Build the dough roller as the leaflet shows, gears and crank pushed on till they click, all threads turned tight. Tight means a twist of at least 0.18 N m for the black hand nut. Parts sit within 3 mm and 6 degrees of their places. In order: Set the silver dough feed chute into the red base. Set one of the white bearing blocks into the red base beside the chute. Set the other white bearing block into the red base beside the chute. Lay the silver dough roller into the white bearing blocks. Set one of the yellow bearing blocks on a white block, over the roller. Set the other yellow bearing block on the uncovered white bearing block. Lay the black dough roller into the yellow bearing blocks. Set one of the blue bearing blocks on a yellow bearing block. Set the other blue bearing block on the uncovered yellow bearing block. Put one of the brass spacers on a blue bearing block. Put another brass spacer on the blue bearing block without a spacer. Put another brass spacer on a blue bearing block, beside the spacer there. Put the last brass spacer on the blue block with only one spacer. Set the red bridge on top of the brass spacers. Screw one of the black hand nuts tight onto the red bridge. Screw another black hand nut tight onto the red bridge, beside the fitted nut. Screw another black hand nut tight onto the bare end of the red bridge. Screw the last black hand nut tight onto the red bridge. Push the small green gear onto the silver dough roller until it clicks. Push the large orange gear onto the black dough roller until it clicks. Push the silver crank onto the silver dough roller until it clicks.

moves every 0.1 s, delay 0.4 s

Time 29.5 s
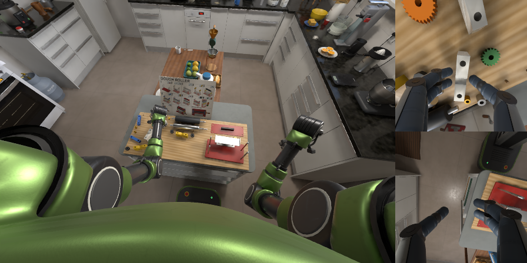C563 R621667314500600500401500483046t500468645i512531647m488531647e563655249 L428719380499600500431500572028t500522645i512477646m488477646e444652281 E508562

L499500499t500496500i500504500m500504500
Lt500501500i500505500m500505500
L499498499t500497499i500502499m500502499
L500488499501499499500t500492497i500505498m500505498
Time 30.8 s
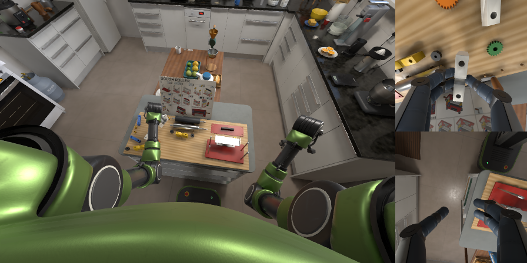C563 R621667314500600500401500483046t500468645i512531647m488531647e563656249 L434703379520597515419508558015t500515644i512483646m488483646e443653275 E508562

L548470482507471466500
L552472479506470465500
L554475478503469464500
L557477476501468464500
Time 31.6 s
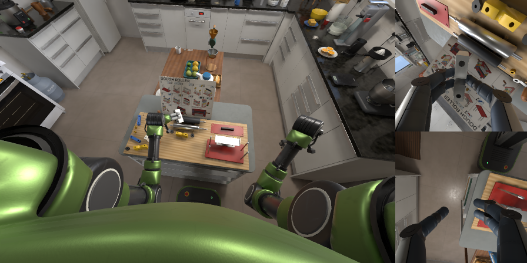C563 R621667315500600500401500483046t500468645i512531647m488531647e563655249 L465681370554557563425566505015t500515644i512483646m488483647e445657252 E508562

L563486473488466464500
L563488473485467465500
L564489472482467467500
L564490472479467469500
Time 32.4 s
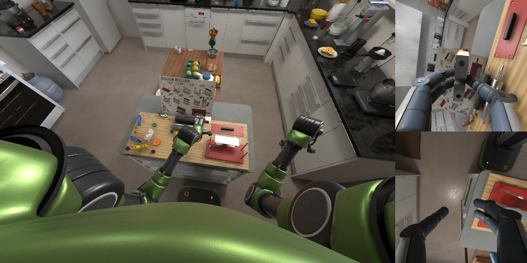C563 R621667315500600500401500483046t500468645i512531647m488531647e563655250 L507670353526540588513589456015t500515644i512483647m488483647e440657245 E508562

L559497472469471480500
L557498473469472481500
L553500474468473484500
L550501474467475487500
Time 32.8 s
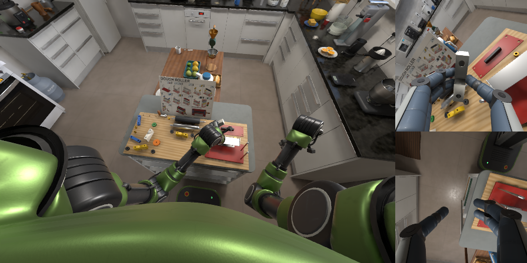C563 R621667315500600500401500483046t500468645i512531647m488531647e563655249 L529668344508560580557563447015t500515644i512483647m488483647e450657256 E508562

L546503475466476490500
L543505476466477491500
L538506478467478493500t500490497i500510496m500510496
L533508480469480495500
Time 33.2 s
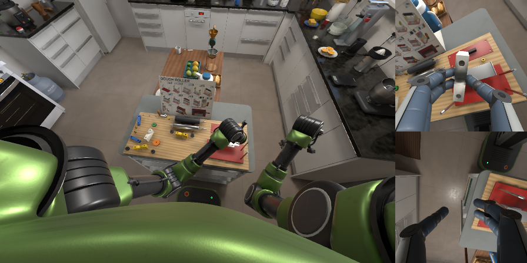C563 R620667315500600500401500483046t500468645i512531647m488531647e562655249 L548669334500584555584529454015t500515644i512483647m488483647e466653266 E508562

L522511485477485497500
L513514491486491498500
L504511495494496499500
hold
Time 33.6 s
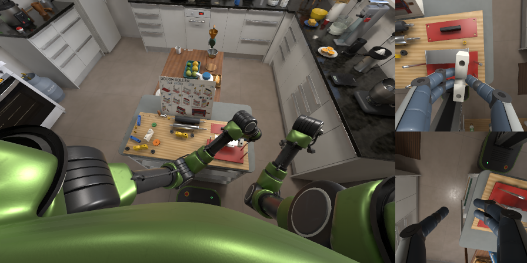C563 R620667315500600500401500483046t500468645i512531647m488531647e562655249 L563671325499598518596506472015t500515645i512483646m488483646e478647274 E508562

hold
hold
hold
hold
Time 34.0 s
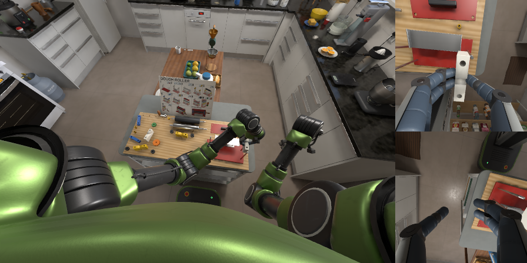C563 R620667315500600500401500483046t500468645i512531647m488531647e562655249 L568676322500600500598500482015t500516645i512484646m488484646e482644277 E508562

hold
L498499499
hold
hold
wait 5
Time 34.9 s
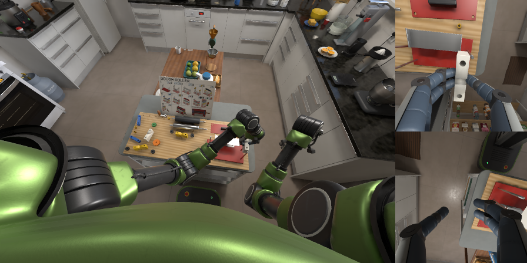C563 R620667315500600500401500483046t500468645i512531647m488531647e562655249 L568676322500600500598500482015t500516645i512484646m488484646e482645277 E508562

hold
L507499498
L514499496
L517500495
L514501495500501501500
L507503497
L503504498500500500500
L499507499
L498510499
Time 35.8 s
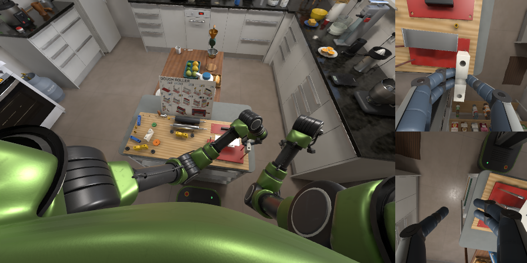C563 R620667315500600500401500483046t500468645i512531647m488531647e562655249 L572676321500600500598500482015t500516645i512484646m488484646e485643278 E508562

L498514499
L499515499
L499511499
hold
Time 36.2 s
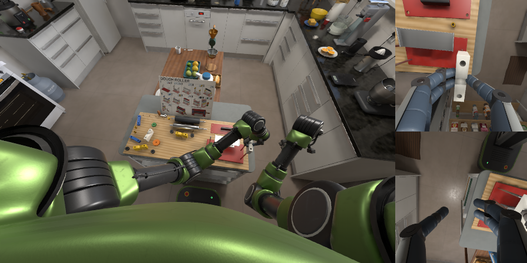C563 R620667315500600500401500483046t500468645i512531647m488531647e562655249 L574678321499600500598501482015t500516645i512484646m488484646e486642278 E508562

hold
hold
L499509499
L499521499
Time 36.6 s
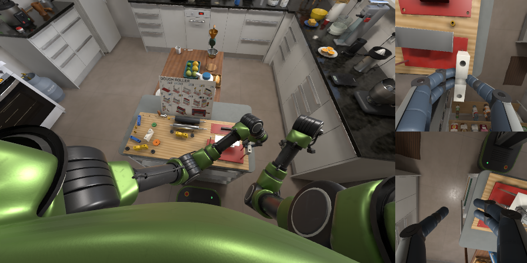C563 R620667315500600500401500483046t500468645i512531647m488531647e562656249 L574683321499600500598501482015t500516645i512484646m488484646e485643277 E508562

L498536499
L498544499
L498549499
L499549499
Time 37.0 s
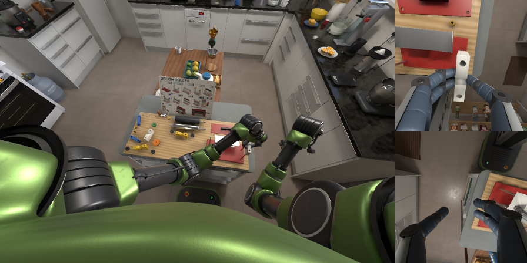C563 R620667315500600500401500483046t500468645i512531647m488531647e562655249 L574685321499600500598501482015t500516645i512484646m488484646e485643277 E508562

L499544499
L499536499
L499525499
L499517499
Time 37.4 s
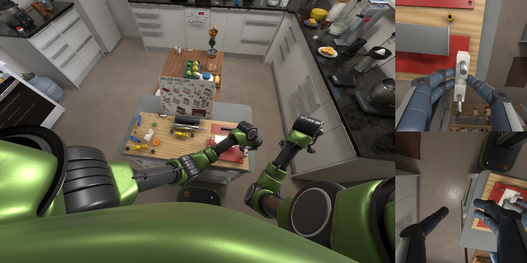C563 R620667315500600500401500483046t500468645i512531647m488531647e562655249 L574700321499600500598501482015t500516645i512484646m488484646e484644277 E508562

L498511499
L498509499
hold
hold
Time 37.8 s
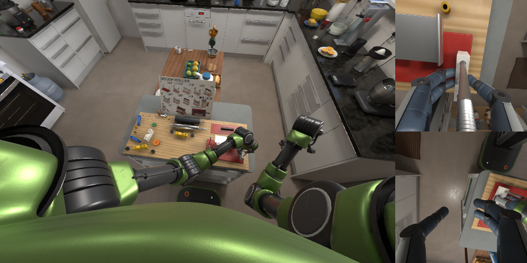C563 R620667315500600500401500483046t500468645i512531647m488531647e562655249 L574712321499600500598501482015t500516645i512484646m488484646e485643277 E508562

hold
Lt500491497i500507498m500507498
Lt500497499i500502499m500502499
Lt500501500i500499500m500499500
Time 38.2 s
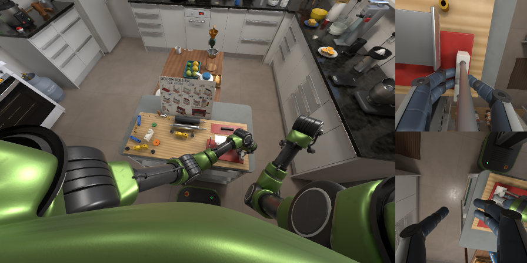C563 R620667315500600500401500483046t500468645i512531647m488531647e562656249 L574715321499600500598501482015t500516645i512484646m488484646e485643277 E508562

L499498499t500502500i500498500m500498500
L499492499t500503500i500497500m500497500
L499483499t500504500i500496500m500496500
L498469498t500509500i500493500m500493500
L498456496
L498445494
L499438492m500498500
L498435489i500499500
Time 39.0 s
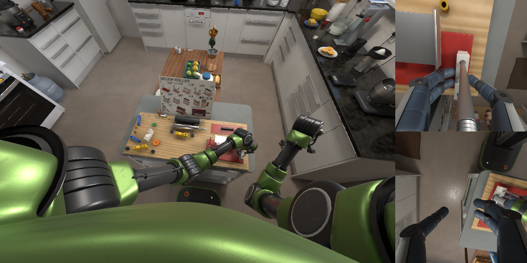C563 R620667315500600500401500483046t500468645i512531647m488531647e562655249 L574713321499600500598501482022t500520645i512480646m488480646e485643277 E508562

L497439484
L495459474
L494485464
L493517460
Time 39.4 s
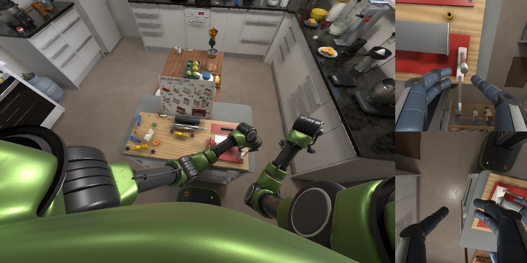C563 R620667315500600500401500483046t500468645i512531647m488531647e562655249 L574696319500600500598500482035t500527645i512475646m488475646e483645276 E508562

L494538463
L494551468
L495553473
L496543478
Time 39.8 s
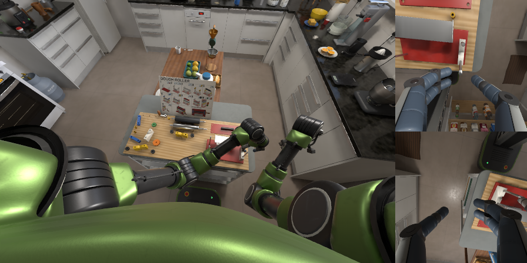C563 R620667315500600500401500483046t500468645i512531647m488531647e562655249 L572681312500600500598500482036t500527645i512474646m488474646e482646273 E508562

L497531483
L498516488
L498507494
hold
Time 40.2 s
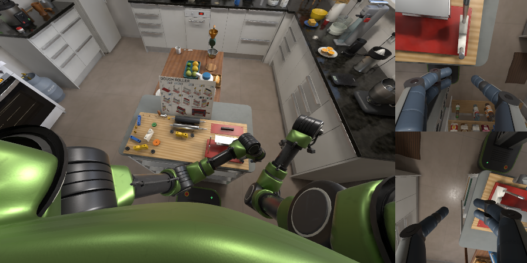C563 R620667315500600500401500483046t500468645i512531647m488531647e562656250 L571696301499600500598501482036t500527645i512474646m488474646e477650267 E508562

hold
hold
L499499499 B500501500
B500507500
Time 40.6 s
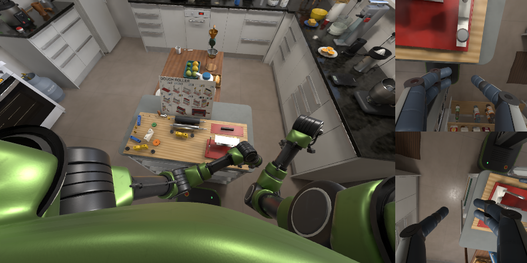C563 R620667315500600500401500483046t500468645i512531647m488531647e562655249 L571704296499600500598501482036t500527645i512474646m488474646e474651264 E508562

B500519500
B500534500
B500546500
B501556500
B501563500
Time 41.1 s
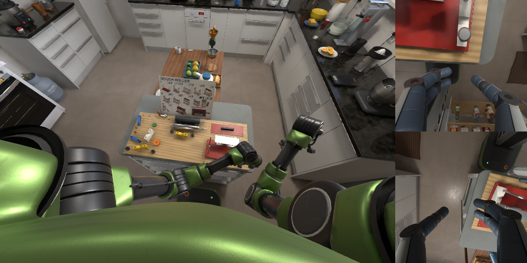C563 R620668315500600500401500483046t500468645i512531647m488531647e561655250 L570704296499600500598501482036t500527645i512474646m488474646e473651264 E508562

B501566500
B500565500
B500560501
B500553500
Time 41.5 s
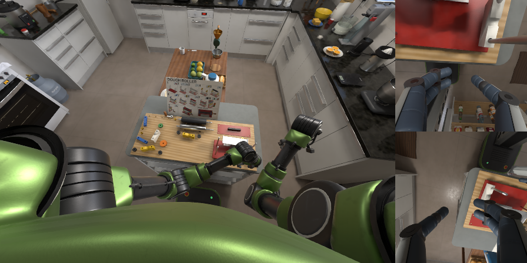C563 R618667315500600500401500483046t500468645i512531647m488531647e560656250 L569704296499600500598501482036t500527645i512474646m488474646e471651264 E508562

B500543500
B500532500
B500518501
hold
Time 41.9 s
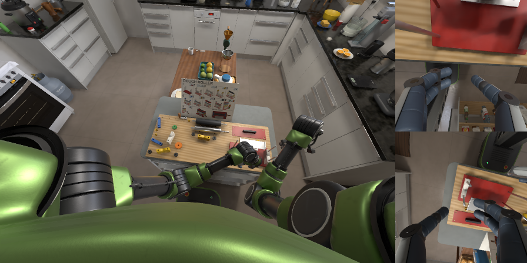C563 R621667315500600500401500483046t500468645i512531647m488531647e564655249 L571704296499600500598500482036t500527645i512474646m488474646e476651264 E508562

hold
hold
hold
hold
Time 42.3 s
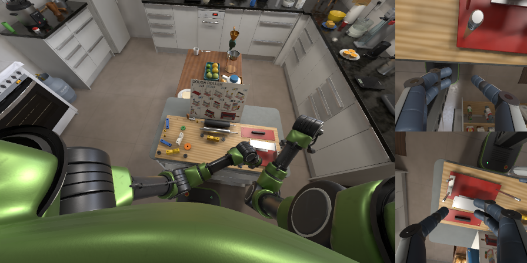C563 R621667315501600500401501483046t500468645i512531647m488531647e565656249 L572704296500600500598500482036t500527645i512474646m488474646e477651264 E508562

hold
L486499504 B500500500
R499499499 L477500510500502500500
L463501518
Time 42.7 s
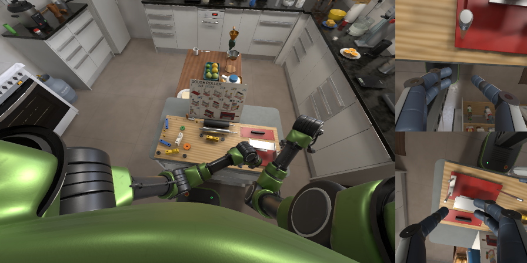C563 R620668315500600500401500483046t500468645i512531647m488531647e561655250 L570704296499600500598501482036t500527645i512474646m488474646e473651264 E508562

L453500524500503500500
L443500527500503500500
L439500528
L438500528500502500500
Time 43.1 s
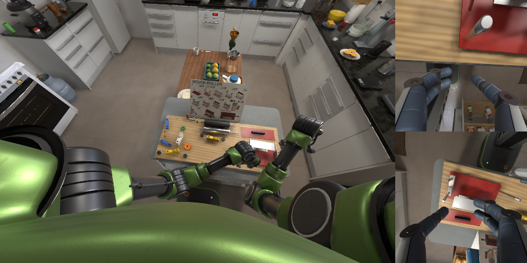C563 R621667315500600500401500483046t500468645i512531647m488531647e563656249 L568704297499600500598501482036t500527645i512474646m488474646e473652264 E508562

L439501529500502500500
L440501529
L440501529500502500500
L440500529500502501500
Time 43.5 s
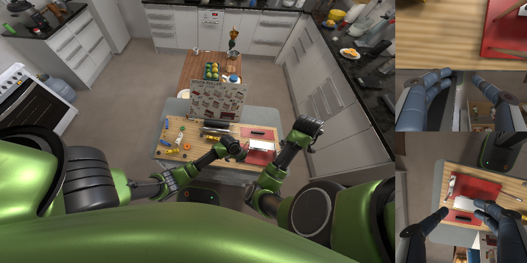C563 R620667315500600500401500483046t500468645i512531647m488531647e562655250 L550704306500600500598500478036t500527645i512474646m488474646e461655262 E508562

L440500529500503501500
L440500529
L439501529501502500500
L439501529501502500500
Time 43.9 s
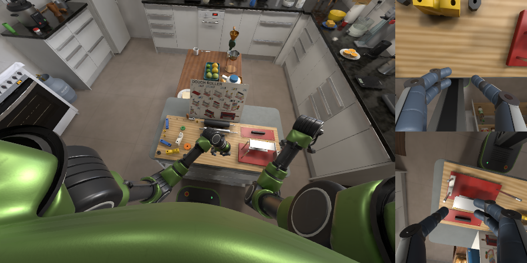C563 R621667315500600500401500483046t500468645i512531647m488531647e563655250 L530705317500600500597499476036t500527645i512474646m488474646e452656259 E508562

L439501529
L440501529500502501500
L440501529500502501500
L440500529500503501500
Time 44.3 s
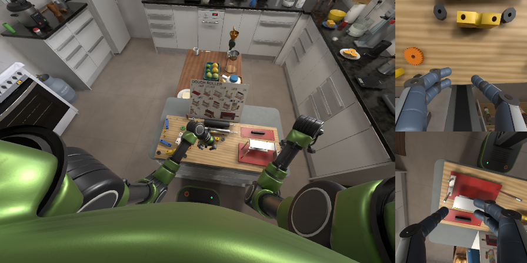C563 R621667315500600500401500483046t500468645i512531647m488531647e563655249 L510705327500600500596499473036t500527645i512474646m488474646e448657257 E508562

L440500529500503501500
L442500528500503501500
L446501526500503501500
L460506519
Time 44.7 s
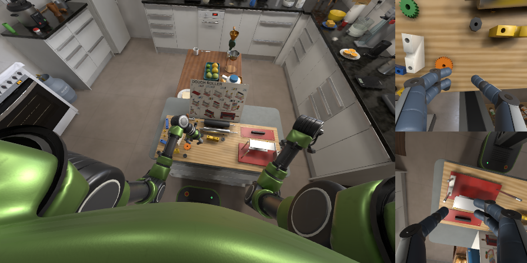C563 R621667315500600500401500483046t500468645i512531647m488531647e563655250 L489705337501600500596499471036t500527645i512474646m488474646e447656260 E508562

L476510511
L490510504
hold
L499501499
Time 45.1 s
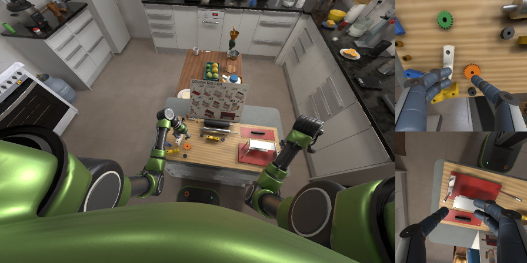C563 R621667315500600500401500483046t500468645i512531647m488531647e563655249 L469706347501600500595499468036t500527645i512474646m488474646e446656267 E508562

hold
hold
hold
hold
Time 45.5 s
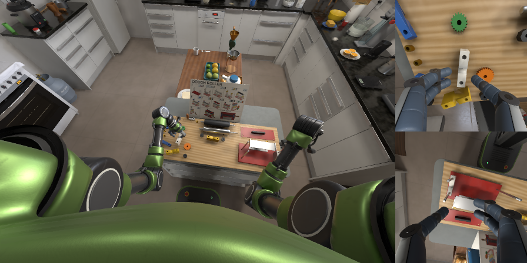C563 R621667314500600500401500483046t500468645i512531647m488531647e563655249 L463709350500600499594499467036t500527645i512474646m488474646e445655269 E508562

hold
L501500499
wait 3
L499499499
hold
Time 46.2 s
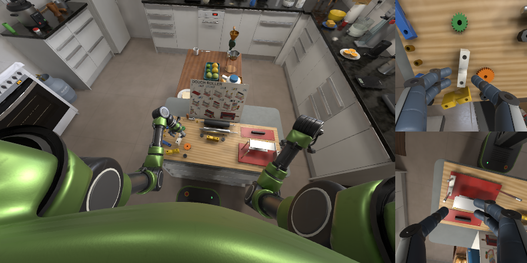C563 R621667315500600500401500483046t500468645i512531647m488531647e563655249 L463709350500600500594500467036t500527645i512474646m488474646e445655269 E508562

hold
L501510499501501500500
L503520500
L503528499
L502526500
L500518499
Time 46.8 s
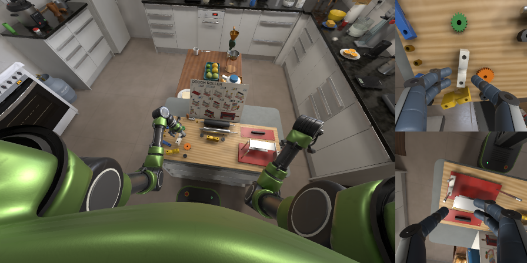C563 R621667315500600500401500483046t500468645i512531647m488531647e563655249 L463709350500600500594500467036t500527645i512474646m488474646e445655269 E508562

hold
hold
hold
hold
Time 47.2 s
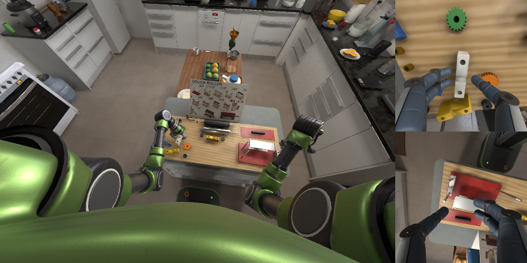C563 R621667315500600500401500483046t500468645i512531647m488531647e563655249 L464717350500600500594500466036t500527645i512474646m488474646e445655270 E508562

L500500499t500495500i500504500m500504500
hold
Lt500495500i500504500m500504500
Lt500495500i500504500m500504500
Lt500495500i500504500m500504500
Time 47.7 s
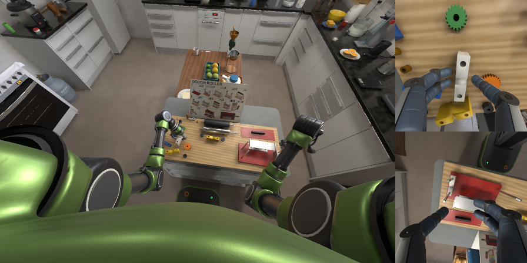C563 R621667315500600500401500483046t500468645i512531647m488531647e563655249 L464719350500600500594500466036t500527645i512474646m488474646e445655270 E508562

Lt500495500i500504500m500504500
Lt500495500i500504500m500504500
Lt500495500i500504500m500504500
Lt500501500i500501500m500501500
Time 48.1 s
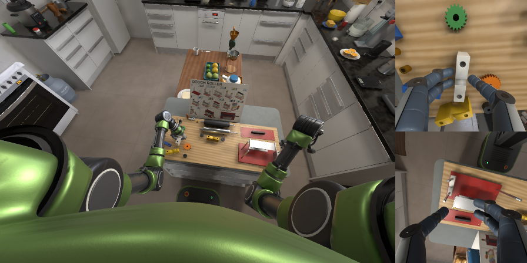C563 R621667315500600500401500483046t500468645i512531647m488531647e563655249 L464719350500600500594500466024t500521645i512479646m488479646e445655270 E508562

L500498499t500495498i500503499m500503499
L501489499t500490496i500506498m500506498
L505479498t500486494i500509496m500509496
L520474494500499500500t500488495
L538474489500498500500i500510496m500510496
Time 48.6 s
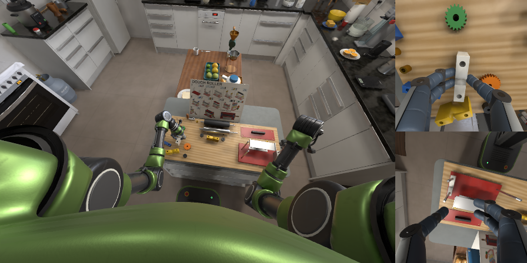C563 R621667315500600500401500483046t500468645i512531647m488531647e563655249 L464719350500600500594500466018t500518646i512482647m488482647e445655270 E508562

L552475485500497500500
L558475484500496499500i500510497
L560475484
L560475484500497499500
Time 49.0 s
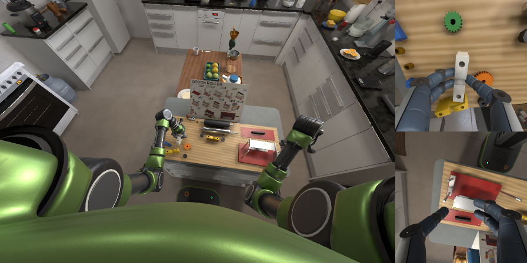C563 R621667314500600500401500483046t500468645i512531647m488531647e563655249 L468713349500600500594500467015t500515645i512483646m488483646e446655269 E508562

L560475484
L560475484500497499500
L559476484
L560475484500497499500
